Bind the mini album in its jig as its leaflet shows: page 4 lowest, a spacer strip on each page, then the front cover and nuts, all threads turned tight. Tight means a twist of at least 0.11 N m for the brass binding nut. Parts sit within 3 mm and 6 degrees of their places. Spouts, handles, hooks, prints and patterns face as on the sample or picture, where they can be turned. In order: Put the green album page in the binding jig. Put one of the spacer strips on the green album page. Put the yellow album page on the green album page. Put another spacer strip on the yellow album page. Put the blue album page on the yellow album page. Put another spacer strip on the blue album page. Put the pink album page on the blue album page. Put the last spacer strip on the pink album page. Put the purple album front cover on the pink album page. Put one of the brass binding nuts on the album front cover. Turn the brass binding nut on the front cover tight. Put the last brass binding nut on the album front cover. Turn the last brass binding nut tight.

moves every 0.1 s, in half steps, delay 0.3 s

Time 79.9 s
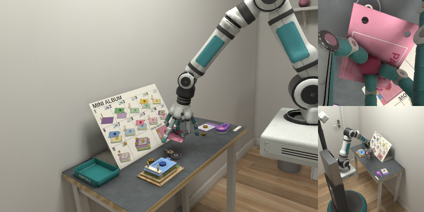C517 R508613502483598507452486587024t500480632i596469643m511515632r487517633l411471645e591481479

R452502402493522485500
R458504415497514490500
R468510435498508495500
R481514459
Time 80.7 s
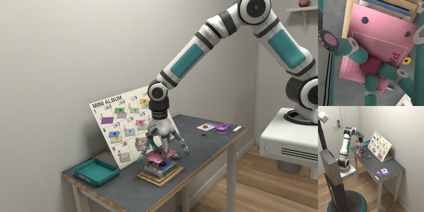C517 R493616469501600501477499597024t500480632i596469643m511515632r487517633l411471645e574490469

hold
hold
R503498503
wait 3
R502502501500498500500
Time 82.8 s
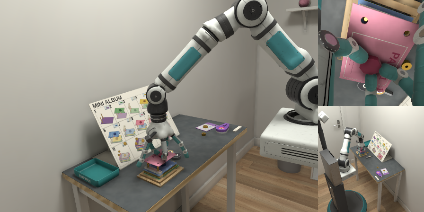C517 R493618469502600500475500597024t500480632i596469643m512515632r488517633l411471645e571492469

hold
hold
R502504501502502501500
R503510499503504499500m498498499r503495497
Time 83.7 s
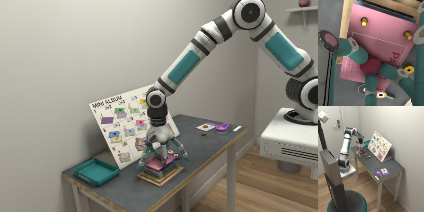C517 R493623469502600501477500597024t500480632i596469643m512516633r488517633l411471645e569494469

R502500501
hold
hold
hold
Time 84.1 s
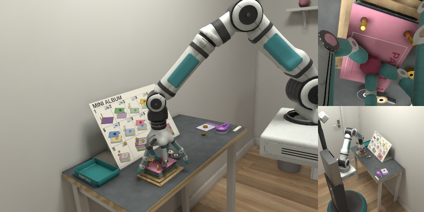C517 R493625469502600501477500597024t500480632i596469643m512515632r488517633l411471645e568495469

Rt500503498i503499498m498498499r502497498
Rt500501499i501500499m499499499r501499499
R502496501t500499500i501500500m500501500r500501500
R502492501
R503484499t500499500i502499499m501501500r499501500
R504476499m501501500
R504458501499500502500t500497500i502499499m502503500r498502500l497499499
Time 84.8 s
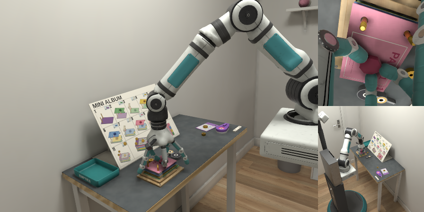C517 R493625469502600501477500597026t500479633i595470643m512516633r487518633l411471645e568494469

R502444501499500504500t500494500i506498495m504506500r496505500l490497495
R502450501t500494500i506498496m504506500l487496492
R502468501499500502500i511496492l487496492
R502486501i510497492l488496491
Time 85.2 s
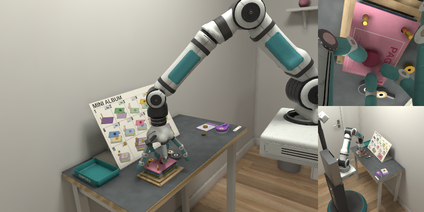C517 R493618469501600501477500597031t500476633i597469642m514518633r486519633l409470644e573491469

Ri506498495l490497492
Rl493498494
Ri504499497
Ri504499496
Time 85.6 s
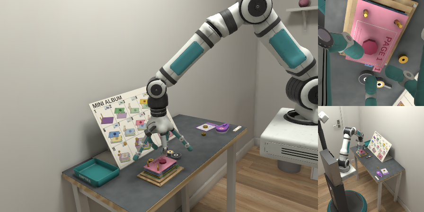C517 R493612469500600500477500597041t500471633i606466635m517523633r483523633l393465634e575489469

Rt500508504i493503505m498497503r502498503l510504509
Rt500525507i465513521m499500514r501500514l537515523
Rt500541503i437524525m500502520r501502520l564526526
Rt500543494i429527517m498498517r504499517l570529517
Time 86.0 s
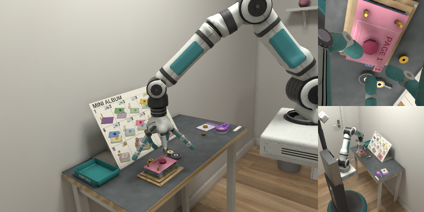C517 R493613469500600500477500597041t500472633i610465632m517523633r483523633l388464630e575489469

Rt500530490i451519506
Ri474510499
R502496501t500503498i487505498r503497499l511504499
Rt500496503i490502496m498497496r503496496l511502496
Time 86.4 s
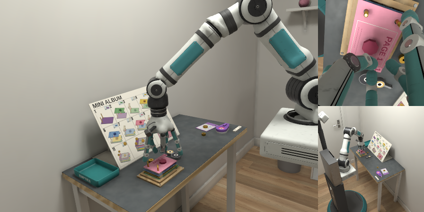C517 R493613469500600500477500597036t500515637i547489658m518525655r484526655l452490657e575489469

Rt500490507i488501485m496495485r502495485l512500485
Rt500488508i491499467m499498467r499498467l509497467
Rt500486509i502496459m502502460r496501460l498494459
Ri508495469m504506470r496505470l492494468
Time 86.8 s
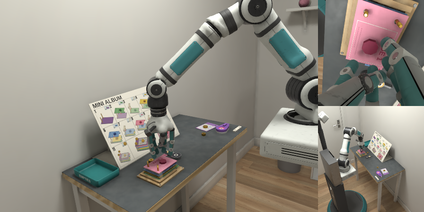C517 R493612469500600500477500597028t500521634i525496654m513519653r489520653l474498654e575489469

Rt500489507i508496487m502507483r498506483
Rt500492505i505498498m502504494r498504494
Rt500494503i503499497m501502497r499502497l498499498
R504496501
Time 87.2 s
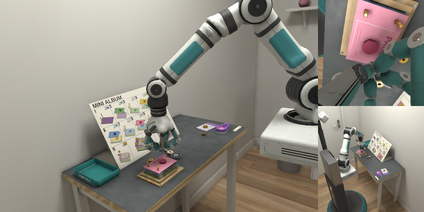C517 R493612469500600500477500597019t500507643i522493612m514518612r486519613l478493611e575489469

R509484505
R517472512
R538466530501500504500
R560470551502500507500
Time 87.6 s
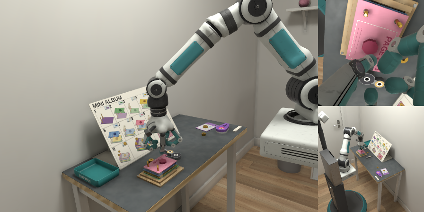C517 R493612469500600500477500597019t500500646i525492608m515521608r484521609l475491608e576489469

R582480569504500514500
R594490582507500522500
R601496587512500526500
R603498585516502527500
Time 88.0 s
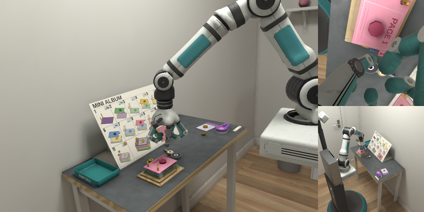C517 R502606477496600501477498597019t500500646i526491608m516521608r484522608l475491608e589481472

R600500582517502523500
R595500578519500519500
R582500569518500510500
R572498561512502502500
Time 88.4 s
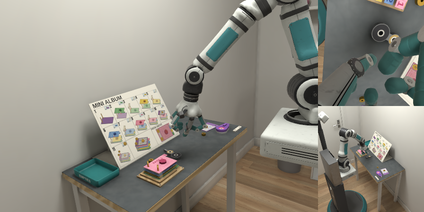C517 R523605496477597510479485597019t500500646i526491608m516521608r484522608l475491608e611474473

R573498568509504493500
R583498578507504486500
R591500583506502483500
R596500587503502484500
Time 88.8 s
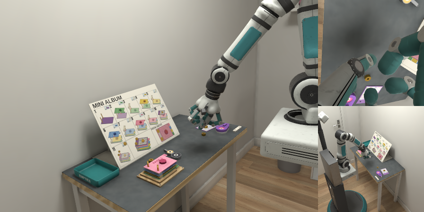C517 R539605511471594519481475595019t500500646i526491608m516521608r484522608l475491608e623473471

R598498590503502486500
R598498590503502486500
R598502590500502487500
R596508587500502489500
